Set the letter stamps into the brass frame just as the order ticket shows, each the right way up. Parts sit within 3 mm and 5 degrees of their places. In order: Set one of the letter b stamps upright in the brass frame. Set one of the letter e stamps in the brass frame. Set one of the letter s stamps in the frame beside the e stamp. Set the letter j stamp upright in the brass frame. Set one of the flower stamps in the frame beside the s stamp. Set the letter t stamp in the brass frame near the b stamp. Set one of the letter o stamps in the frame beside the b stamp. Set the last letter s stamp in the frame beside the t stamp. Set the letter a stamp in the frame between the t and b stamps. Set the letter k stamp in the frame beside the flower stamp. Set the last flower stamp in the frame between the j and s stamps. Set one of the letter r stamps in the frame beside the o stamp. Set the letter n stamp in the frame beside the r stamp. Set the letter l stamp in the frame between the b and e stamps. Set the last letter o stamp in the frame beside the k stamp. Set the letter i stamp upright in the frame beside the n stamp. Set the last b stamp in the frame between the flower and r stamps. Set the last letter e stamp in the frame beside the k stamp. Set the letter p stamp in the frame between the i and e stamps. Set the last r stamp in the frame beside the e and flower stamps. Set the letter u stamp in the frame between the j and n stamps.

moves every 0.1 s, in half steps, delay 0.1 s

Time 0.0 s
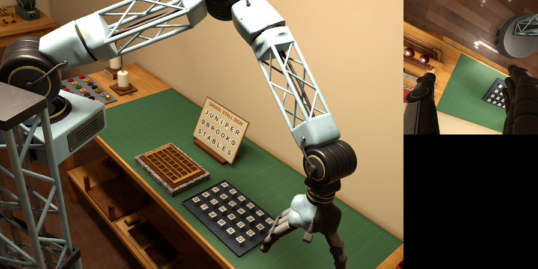C534 R581697417500600500410500544152t500408676i530590678m500590678r470590678e525563494

hold
Ri500503499r500503499
Ri500513494r500513494
Ri500520490r500520490
Ri500528482r500528482
Ri500522485r500522485
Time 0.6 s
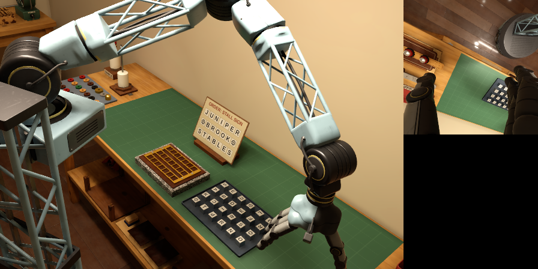C534 R581697417500600500410500544152t500408676i530609669m500590678r470609669e525563494

Ri500515489r500515489
Ri500508494r500508494
hold
hold
R499500502500496500500t500504500m500497500
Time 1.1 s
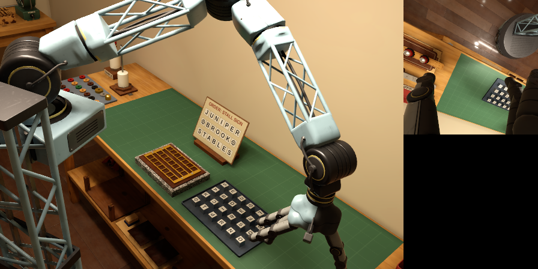C534 R581697417500600500410500544152t500407676i530624658m500590678r470624658e525563494

R497500505500492500500t500507500m500493500
R494500517500476500500t500510500m500490500
R492498532497454501500t500511500m500489500
R488498545497432503500t500510499m500490499
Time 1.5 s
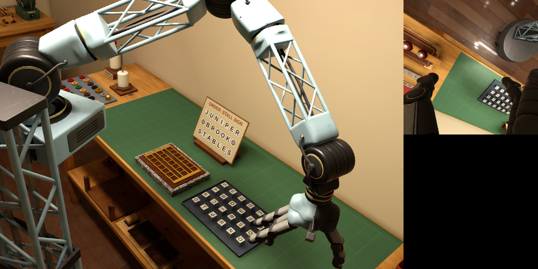C534 R580697422500600499402500519136t500419676i530624658m500578679r470624658e523560495

R485498557497414503500t500508499m500489499
R483500565497404503500t500507499m500489499
R481498564497402503500t500506500m500489500
R481498564497402503500t500507500m500489500
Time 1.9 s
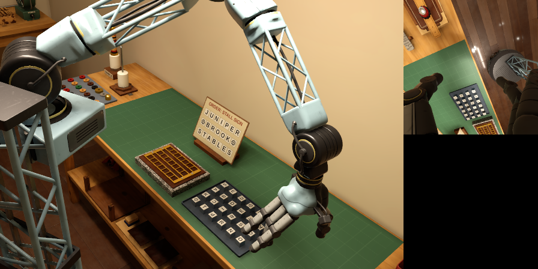C534 R576697435500600496414498450114t500427676i530624658m500565678r470624658e518550498

R483500565498404504500t500507500m500489500
R483500565498404504500t500508500m500489500
R481500564499402502500t500509500m500488500
R481498564499402502500t500509500m500488500
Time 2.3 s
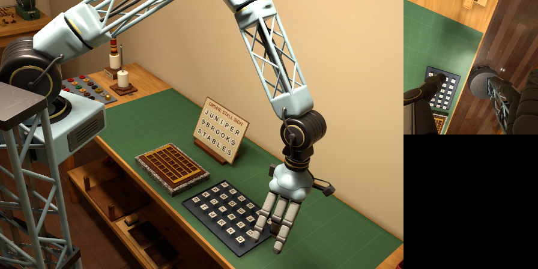C534 R572697449502600494471495404093t500435676i530624658m500551678r470624658e512541498

R482498562499402502500t500509500m500488500
R482500562498402504500t500509500m500488500
R482500562498404504500t500509500m500488500
R481500564499404502500t500509500m500488500
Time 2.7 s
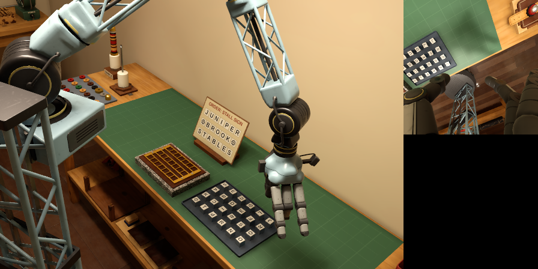C534 R569697463504600495544493410070t500445676i530624658m500538678r470624658e507533494

R481498564499402502500t500509500m500488500
R482498562499402502500t500510500m500489500
R484500563499402502500t500512500m500496500
R482500562501404503500t500512500m500496500
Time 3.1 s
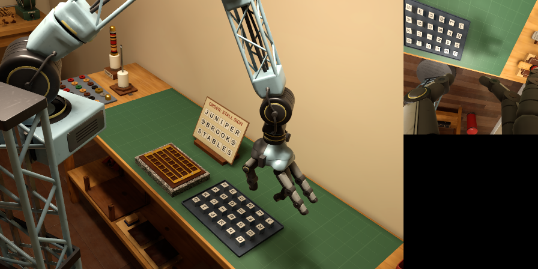C534 R565697477506600497593493464048t500456676i530624658m500527678r470624658e504528490

R482500562501404503500t500512500
R483500560499402502500t500512500
R484500563499402502500t500512499
R484498563501404503500t500502499i500500499m500495499r500500499
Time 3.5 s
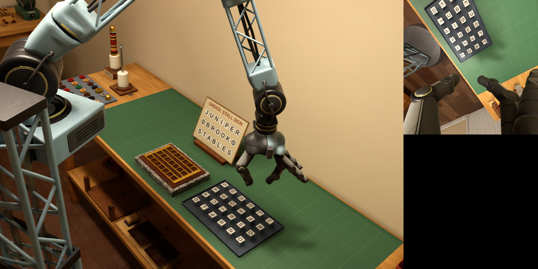C534 R561697491505600500593495537033t500469676i530624658m500525678r470624658e503526485

R482498562501404503500t500501499i500497502m500495499r500497502
R483500560502402501500t500502500i500501498m500500501r500501498
R483500565502402501500t500504501m500502501
R484506563501404503500
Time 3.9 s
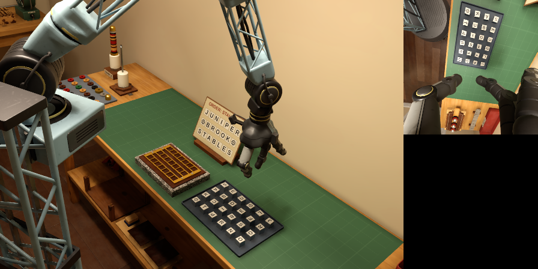C534 R558697503503600503551496586030t500470676i530618663m500523678r470618663e504527481

R482516562501404503500t500499500m500500499
R484532563502404501500t500502500i500505496m500501500r500505496
R482548562502404501500
R485554557502412501500i500505496r500505496
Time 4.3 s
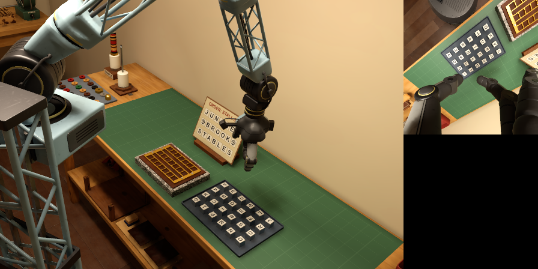C534 R554703517499600504479496598029t500472676i530621660m500524678r470621660e510534479

R489556548500426500500i500504496r500504496
R491548533500450500500
R493534519502474501500
R497518507503490499500i500501499r500501499
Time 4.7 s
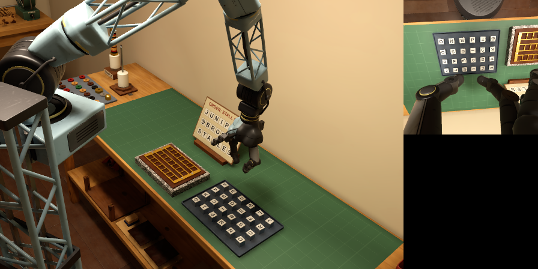C534 R552714524497600503442496582028t500473676i530624657m500524678r470624657e516543481

R498506499501496498500
hold
R499500502
hold
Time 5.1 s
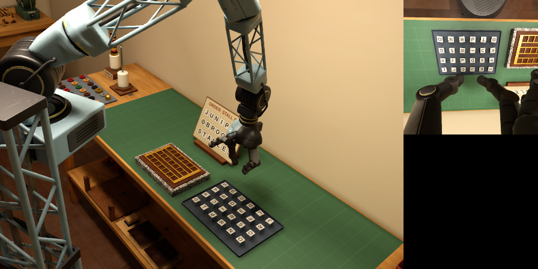C534 R552715525497600503441496580028t500473676i530625657m500524678r470625657e517544481

R497516501
R494542508
R485578522500498500500
R475610539500494500500
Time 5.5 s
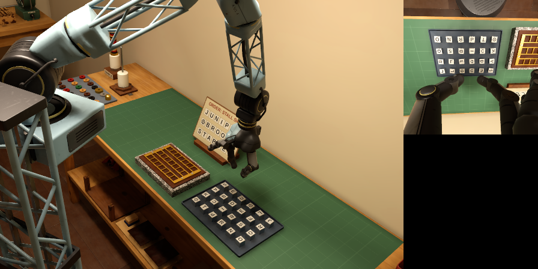C534 R550727528497600503440495580028t500473676i530625657m500524678r470625657e520551486

R466628550500492500500
R462632553500492500500
R471614539501492498500
R483584523
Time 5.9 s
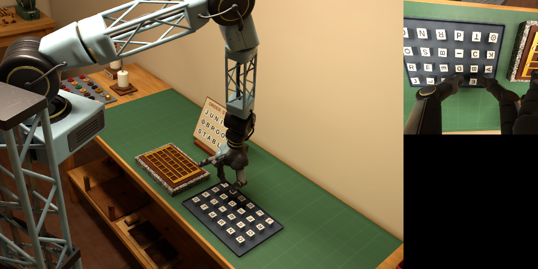C534 R544751537496600503436495576028t500473676i530625657m500524678r470625657e526572503

R491548509
R497518503
hold
hold
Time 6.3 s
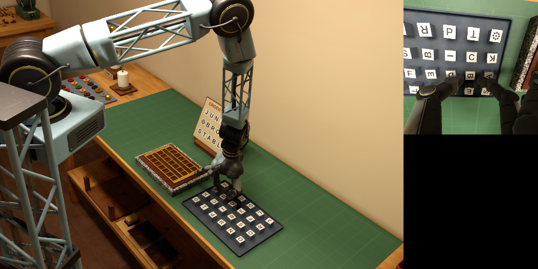C534 R543757538497600504435495576028t500473676i530625657m500524678r470625657e527578507

R500502500
R500514500500498500500
R500526500
R500526500500498500500
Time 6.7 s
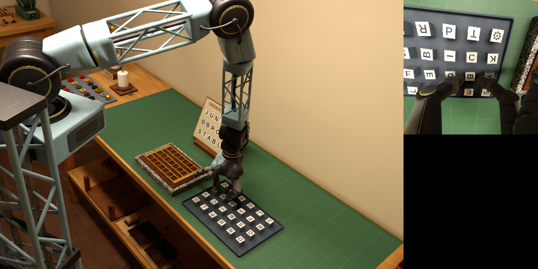C534 R543761538497600503434495575028t500473676i530625657m500524678r470625657e527580508

R500520500
R498512499
hold
Rm500504501
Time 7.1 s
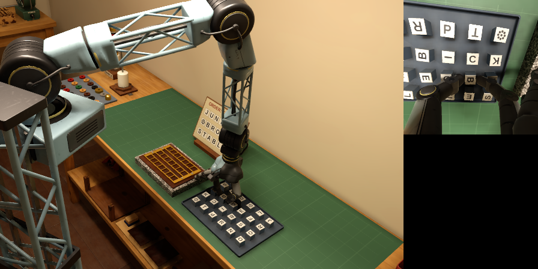C534 R543763538497600504434495575025t500474676i530625657m500522677r470625657e528583508

hold
Rm500505502
hold
Rt500501500m500502501
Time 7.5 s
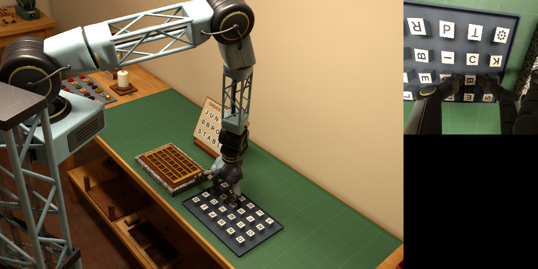C534 R543763538497600504434495575027t500474676i530625657m500524678r470625657e528583508

R500502500t500505500m500497500
Rm500495500
Rt500505500m500495500
Rt500501499m500498499
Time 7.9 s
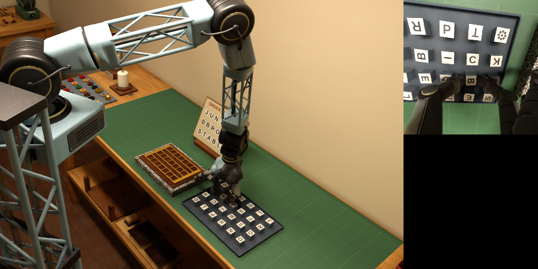C534 R543763538497600504434495575021t500477676i530625657m500521679r470625657e528583508

Rt500502499i500495504m500496498r500495504
Ri500493506r500493506
Rt500504499i500493506m500495499r500493506
Ri500493505r500493505
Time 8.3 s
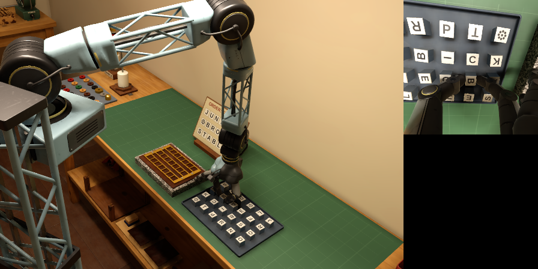C534 R543763538497600503434495575021t500477676i530619661m500521678r470619661e528583509

R500490500i500493505r500493505
R500478500i500494505r500494505
R497460503500504500500
R489446506500508500500
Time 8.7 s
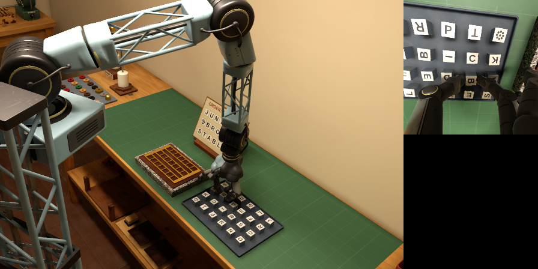C534 R542757538497600504436495576020t500477676i530613667m500521678r470613667e527579508

R469440519500522500500
R446440532498540499500i500501499m500495498r500501499
R424450544497554501500
R414466553499564502500
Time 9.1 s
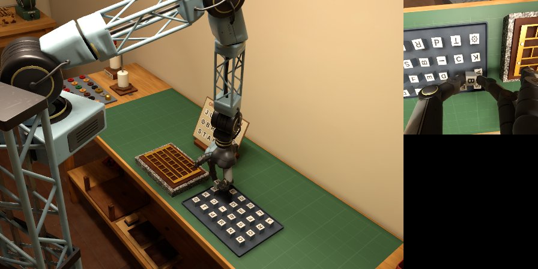C534 R530745546498600504464496593020t500477676i530613667m500521678r470613667e517565519

R407482554499570502500i500499500r500499500
R406492556500572500500
R400498559498572499500i500498501r500498501
R399502561497574501500
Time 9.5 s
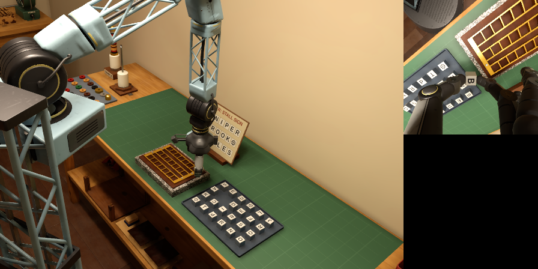C534 R511744557501600504511496599020t500477676i530611667m500521678r470611667e502560542

R399504561499574502500
R400506559500574500500
R407506554500568500500
R419506546500558500500
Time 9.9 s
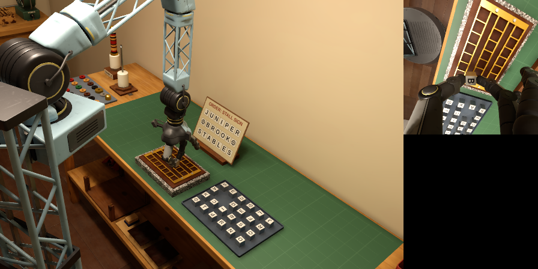C534 R490745570503600503562496578020t500477676i530611667m500521678r470611667e485561560

R443506533500542500500
R469504519500522500500
R488502508500508500500
R497500503
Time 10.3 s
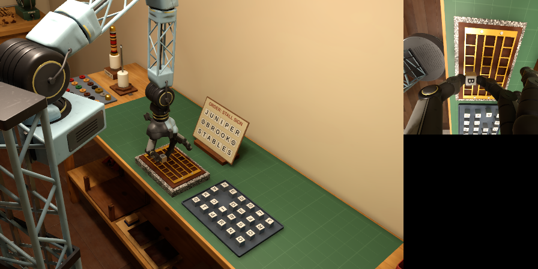C534 R482746575504600503577496563020t500477676i530611667m500521678r470611667e476562566

hold
R500500500502500501500
hold
hold
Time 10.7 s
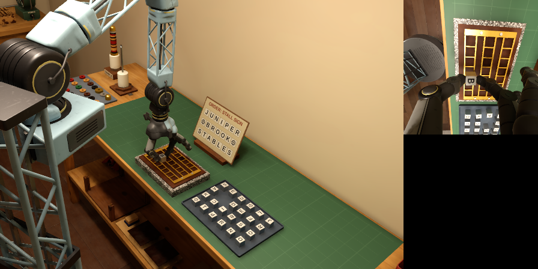C534 R482746575503600503577495563020t500477676i530611667m500521678r470611667e477562566

R499518497501504498500
R495536496502506496500
R497536497502504496500
R500526500
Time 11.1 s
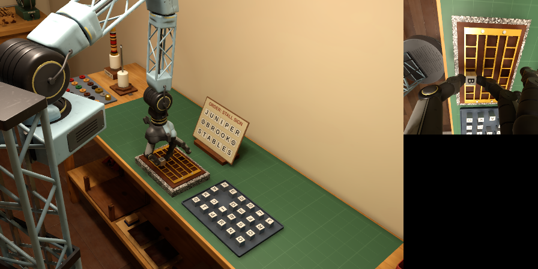C534 R481752574505600504579493561020t500477676i530611667m500521678r470611667e479567567

R500520500
R500518500
hold
R500502500
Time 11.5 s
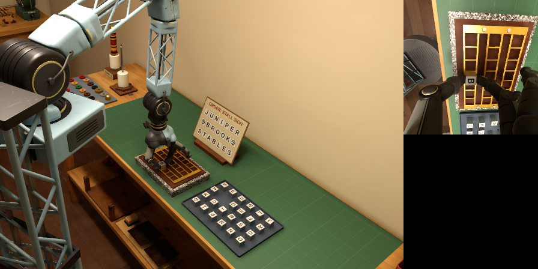C534 R481756574506600504579493561020t500477676i530611667m500521678r470611667e480571568

hold
hold
R500500500t500503499m500496499
Rt500501500m500499500
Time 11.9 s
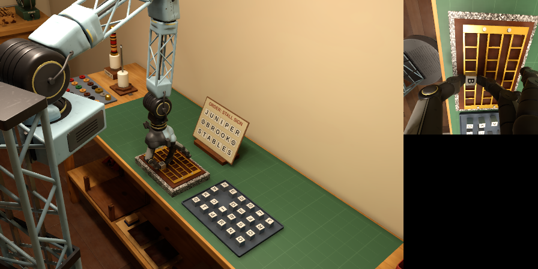C534 R481756574506600504579493561020t500477676i530611667m500521678r470611667e480571568

Rt500499500m500501500
hold
Rt500499500m500501500
Rt500499500m500501500
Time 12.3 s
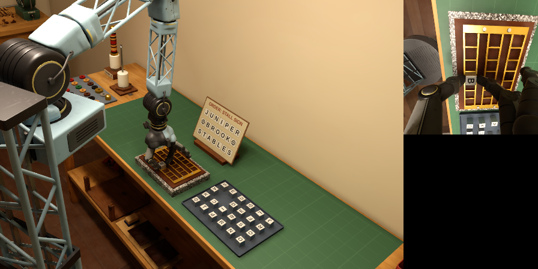C534 R481756574506600504579493561024t500475676i530611667m500523678r470611667e480571568

Rt500497500m500502500
Rt500498500
Ri500504497r500504497
Rt500499500i500509494r500509494
Ri500511492r500511492
Ri500509493r500509493
R500498500i500505495r500505495
